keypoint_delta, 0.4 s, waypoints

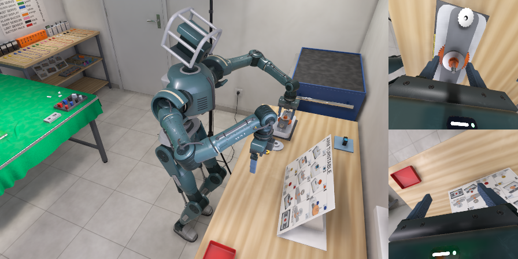R 225 725 729, 0 100 0, 51 0 86, 110. L 531 943 1323, 0 100 1, 88 1 -47, 65. Base. Camera 1037, -2 61 79, 100 3 0

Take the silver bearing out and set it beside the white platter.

R500500500 L500509500500501500500501500 B500500500
